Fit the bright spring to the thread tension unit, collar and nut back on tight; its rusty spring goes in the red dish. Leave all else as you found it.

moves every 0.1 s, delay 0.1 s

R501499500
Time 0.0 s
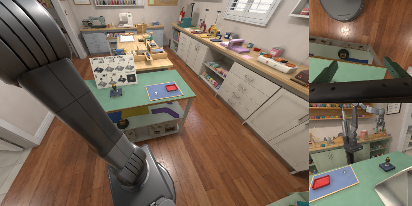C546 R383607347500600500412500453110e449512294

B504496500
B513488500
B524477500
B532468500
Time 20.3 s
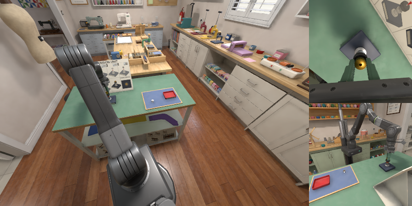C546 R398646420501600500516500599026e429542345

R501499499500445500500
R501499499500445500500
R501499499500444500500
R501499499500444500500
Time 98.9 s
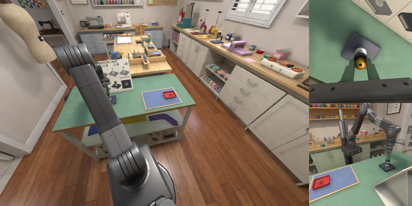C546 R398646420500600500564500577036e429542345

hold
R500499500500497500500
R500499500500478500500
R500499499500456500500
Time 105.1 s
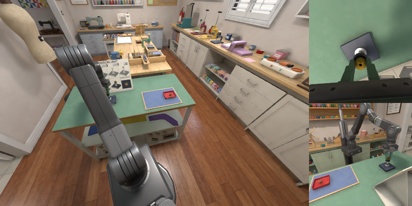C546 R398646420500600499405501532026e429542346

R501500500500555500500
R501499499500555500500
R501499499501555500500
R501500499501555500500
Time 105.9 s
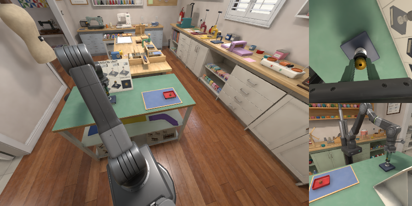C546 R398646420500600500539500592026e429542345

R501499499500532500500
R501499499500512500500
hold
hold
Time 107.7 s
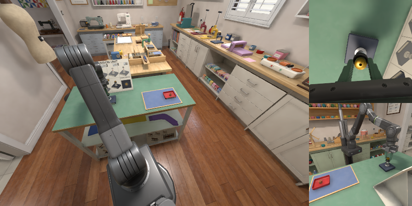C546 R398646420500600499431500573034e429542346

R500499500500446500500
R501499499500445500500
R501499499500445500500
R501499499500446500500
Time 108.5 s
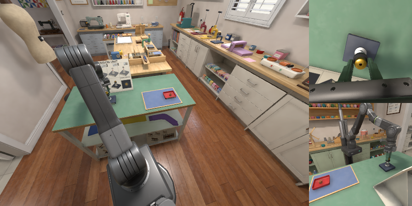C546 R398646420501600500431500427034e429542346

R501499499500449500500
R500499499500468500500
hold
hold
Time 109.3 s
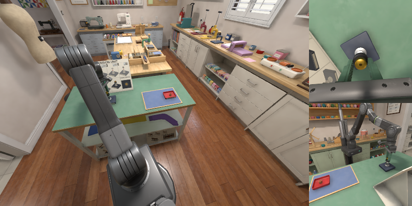C546 R398646420501600500483500401025e429542346

hold
hold
R501499499501504501500
R501499499501520500500
R501500499500538500500
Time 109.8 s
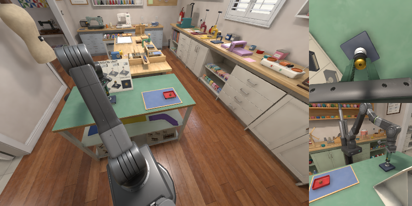C546 R398646420500600500471500404025e429542345

R501500499500547500500
R501500499500548500500
R501500499500548500500
R501500499500548500500
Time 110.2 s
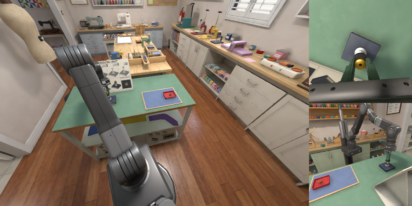C546 R398646420500600500416500446025e429542346

R501500499500548500500
R501500499500549500500
R501500499500549500500
R501500499500548500500
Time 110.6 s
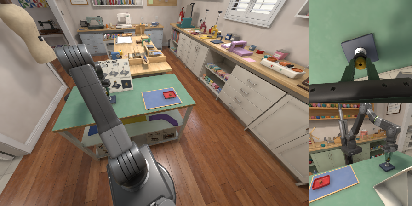C546 R398646420500600500401500515025e429542346

R501500499500548500500
R501500499500547500500
R501500499500540500500
R501500499500533500500
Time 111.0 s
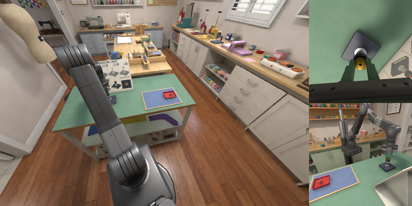C546 R398646420500600500431500573025e429542346

R501500499500529500500
R501499499500528500500
R501499499500529500500
R501499499500527500500
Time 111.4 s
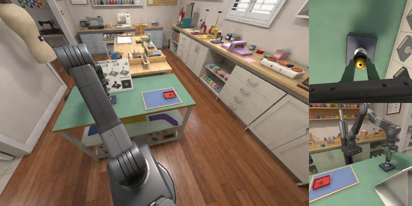C546 R398646420500600500467500594025e429542345

R501499499500517500500
R500499499500507500500
hold
hold
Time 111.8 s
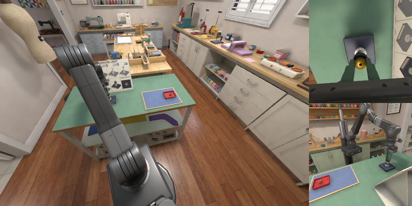C546 R398646420500600500481500598025e429542345

R501499499500501500525
hold
hold
R500499499500501500500
hold
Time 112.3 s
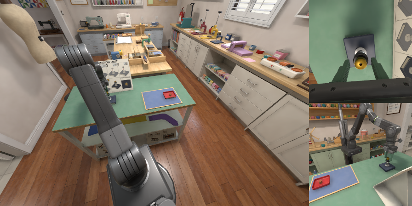C546 R398646420500600500482500598050e429542346

hold
R501496500
R501489500
R501478499
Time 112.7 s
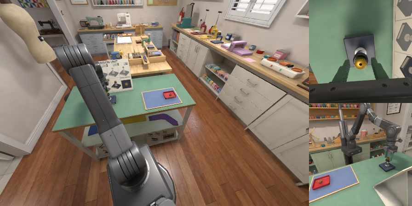C546 R398644420500600500482500598050e430541345

R500466499
R500460499
R501462499
R501470499
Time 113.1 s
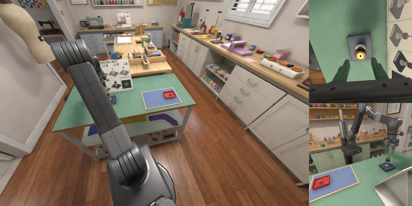C546 R398629420500600500482500598050e432537341

R501480500
R500489499
hold
R501499499
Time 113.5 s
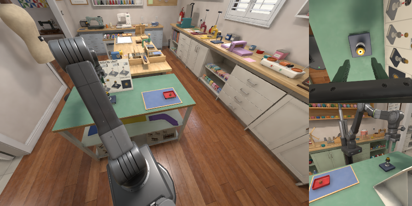C546 R398624420500600500482500598050e433535340

hold
hold
hold
hold
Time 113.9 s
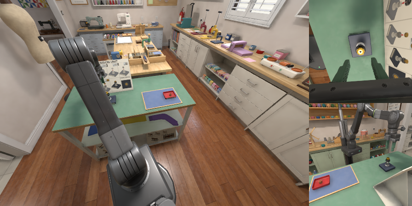C546 R398624420500600500482500598050e433535340

hold
hold
hold
hold
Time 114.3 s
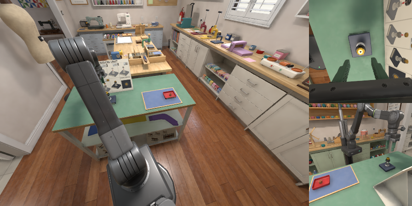C546 R398624420500600500482500598050e433535340

hold
hold
hold
hold
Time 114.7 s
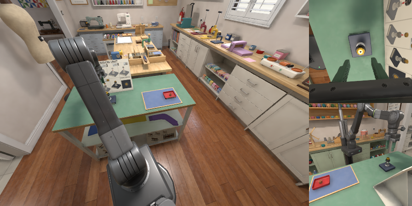C546 R398624420500600500482500598050e433535340

done
